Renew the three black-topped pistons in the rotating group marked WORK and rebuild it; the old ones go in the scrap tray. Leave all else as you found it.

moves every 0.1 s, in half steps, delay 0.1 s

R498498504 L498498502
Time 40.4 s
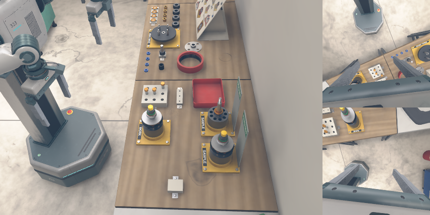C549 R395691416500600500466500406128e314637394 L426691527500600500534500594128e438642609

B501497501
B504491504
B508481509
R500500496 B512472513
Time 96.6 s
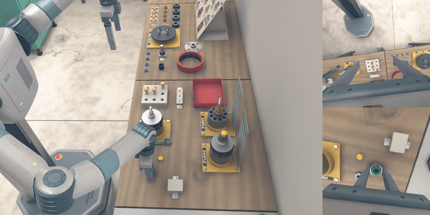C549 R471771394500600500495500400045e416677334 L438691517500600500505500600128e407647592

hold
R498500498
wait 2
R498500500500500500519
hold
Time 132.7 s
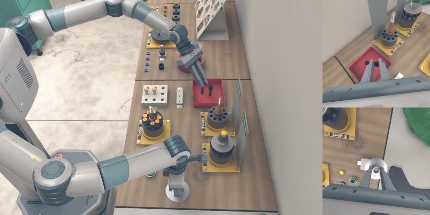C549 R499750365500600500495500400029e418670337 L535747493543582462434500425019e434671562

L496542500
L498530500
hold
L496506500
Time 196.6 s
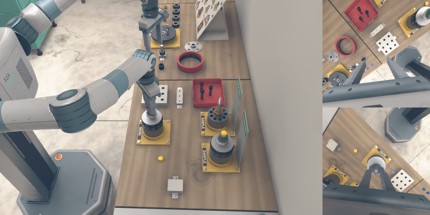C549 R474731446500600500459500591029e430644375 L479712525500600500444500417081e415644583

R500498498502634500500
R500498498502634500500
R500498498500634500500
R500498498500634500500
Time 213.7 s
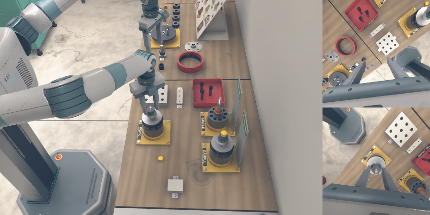C549 R474732446500600500582500557042e428636379 L479712525500600500444500417081e415644583

R498498498500362500500e509534487
R498498498500362500500
R498498498500362500500
R498500498500360500500
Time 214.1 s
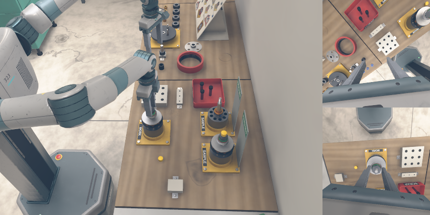C549 R474732446500600500517500599042e430642376 L479712525500600500444500417081e415644583

R498498498500360500500
R498500498500362500500
R498498498500362500500e506526495
R498498498500362500500
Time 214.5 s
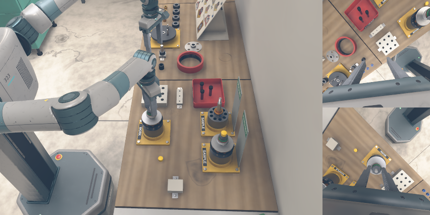C549 R474732446500600500440500580042e431647374 L479712525500600500444500417081e415644583

R498498498502362500500
R498498498502362500500
R498500496500362500500
R498498498500360498500e504520500
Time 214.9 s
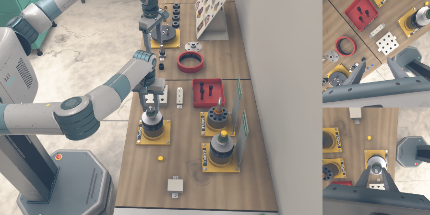C549 R474732446500600500401500513042e432651373 L479712526500600500444500417081e415644583

R496498498500360498500
R496498498500360500500
R496498498500362500500
R498498498500362500500
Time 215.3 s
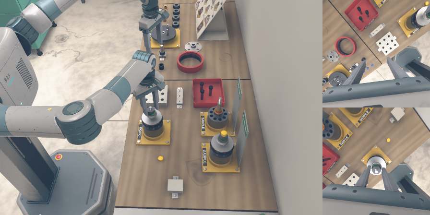C549 R474732446500600500422500437042e432654372 L479712525500600500444500417081e415644583

R498500496500362500500e504518504
R498498498500362500500
R498498498500362498500
R498498498500360498500
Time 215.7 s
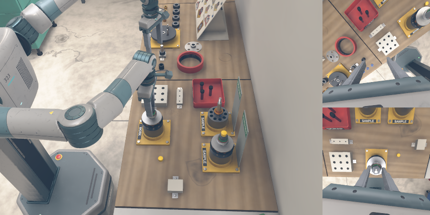C549 R474732446500600501491500400042e432657371 L479712525500600500444500417081e415644583

R498498496500368498500
R498498496500406500500
R498498498500450500500
hold
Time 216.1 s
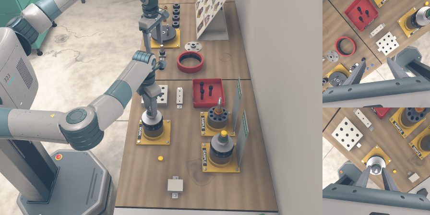C549 R474732446500600501561500421042e433660371 L479712525500600500444500417081e415644583

hold
hold
hold
R498498496500500500460
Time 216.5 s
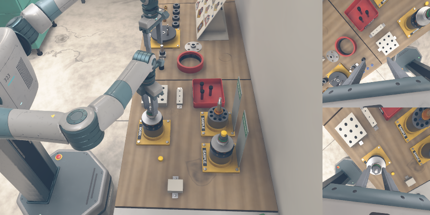C549 R474732446500600500567500426042e433660371 L479712525500600500444500417081e415644583

R498498498500500500460
R498498498500500500469
hold
R498498496500524500500
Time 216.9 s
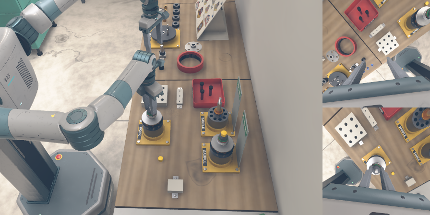C549 R474732446500600500567500426029e433660371 L479712526500600500444500417081e415644583

R498498496500568500500e501490506
R498498496500608500500
R498498498500630500500
R498498498500638500500
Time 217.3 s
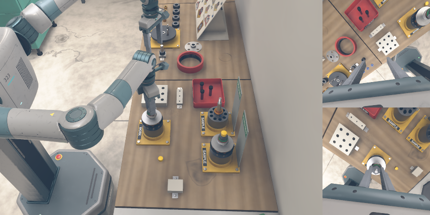C549 R474732446500600500533500406029e433658371 L479712526500600500444500417081e415644583

R498498498500640500500
R498498498500640500500e499484508
R498498498500640500500
R498498498500640500500
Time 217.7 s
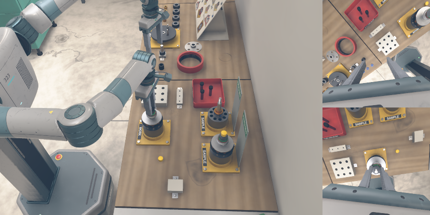C549 R474732446500600500455500411029e432656372 L479712525500600500444500417081e415644583

R498498498500642500500
R498498498500642500500
R498498498500642500500e499484510
R498498498502640500500
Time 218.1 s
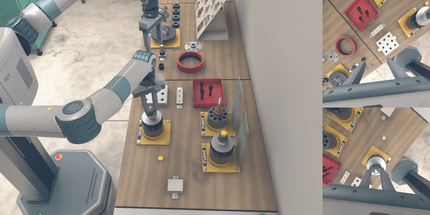C549 R474732446500600500404500472029e432653372 L479712525500600500444500417081e415644583

R498498498502640500500
R498498498500640500500e497478510
R500498498500640500500
R500498498500640500500
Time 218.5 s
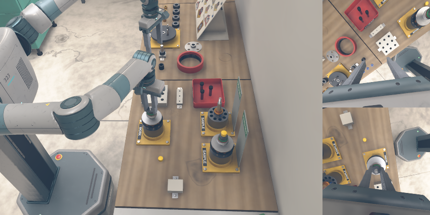C549 R474732446500600500414500551029e431650373 L479712525500600500444500417081e415644583

R500498498500642500500
R500498498502642500500e495476513
R500498498502642500500
R500498498500640500500
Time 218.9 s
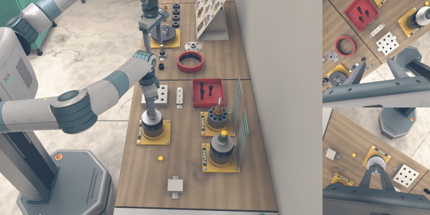C549 R474732446500600500478500598029e431645375 L479712525500600500444500417081e415644583

R500498498500640500500
R500498498500640500500
R500498498500642500500
R500498498500626500500
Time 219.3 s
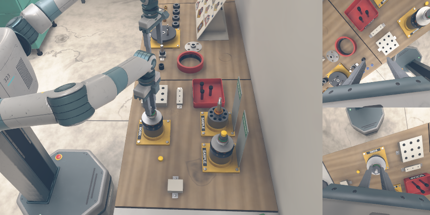C549 R474732446500600500556500583029e429641377 L479712525500600500444500417081e415644583

R500498498500600500500
R500498496500566500500e497486512
hold
hold
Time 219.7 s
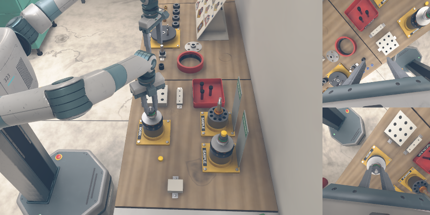C549 R474732446500600500590500544030e429637379 L479712525500600500444500417081e415644583

R498498498
R498498498500508498500
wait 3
R498498498502508500516
hold
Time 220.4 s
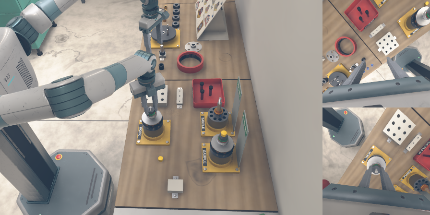C549 R474733446500600500591500542030e428636379 L479712525500600500444500417081e415644583

hold
R498498498500504498500
R498496498
R498484498
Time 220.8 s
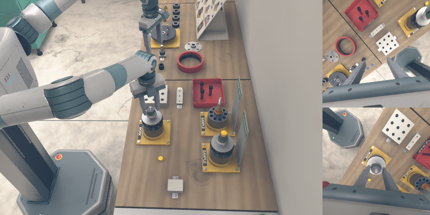C549 R474732446500600501592500539046e428636379 L479712525500600500444500417081e415644583

R498468498
R498452498
R497446494500494500494
R501452476500460500500
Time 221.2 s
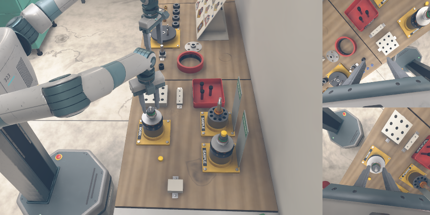C549 R474729446500600500592499539046e427633379 L479712525500600500444500417081e415644583

R507464453500422500500
R511486436500394500500
R513504432500382500500
R511516436500380500500
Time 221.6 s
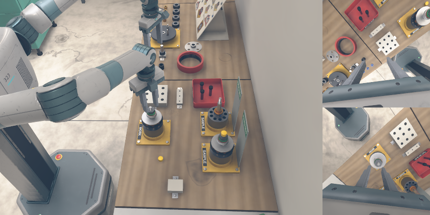C549 R475722440500600500574500568040e426633373 L479712526500600500444500417081e415644583

R510522443498378500500e503544457
R508524447498378500500e502542462
R507528451500378498500e502542464
R507530455500378498500
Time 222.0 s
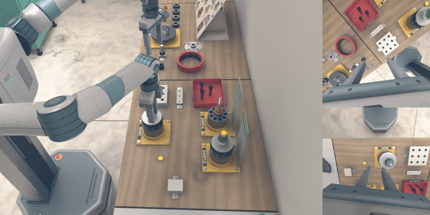C549 R478726430500600500512500599040e426640364 L479712525500600500444500417081e415644583

R505534457500378500500
R508534459500378500500
R506536461500378500500
R506538465500378500500
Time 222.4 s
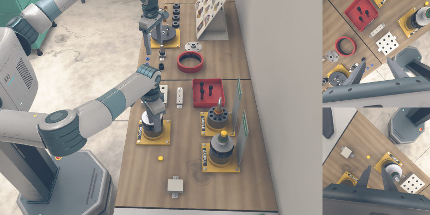C549 R479731423500600500445500583040e426648358 L479712525500600500444500417081e415644583

R505538467500376498500e502540482
R505542469500376500500e500538484
R505542469500378500500
R503546474500378500500
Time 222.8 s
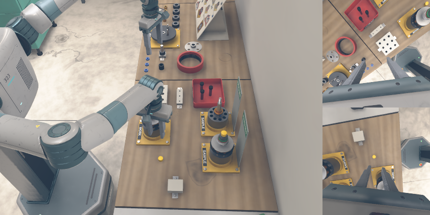C549 R480738417500600500404500527040e425654353 L479712525500600500444500417081e415644583

R503546475500378498500
R502550478500378498500
R502554480500378498500
R500558482500378500500e504544498
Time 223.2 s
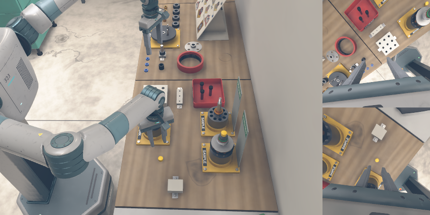C549 R481746413500600500409500458040e425661350 L479712525500600500444500417081e415644583

R502562484500378500500e504540502
R501570488500378500500
R501574490500384498500
R497566494500418498500
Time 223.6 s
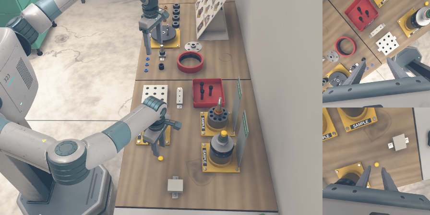C549 R482757411500600501459501409040e425668349 L479712525500600500444500417081e415644583

R498548496500456498500
R498526498
R498512500
hold
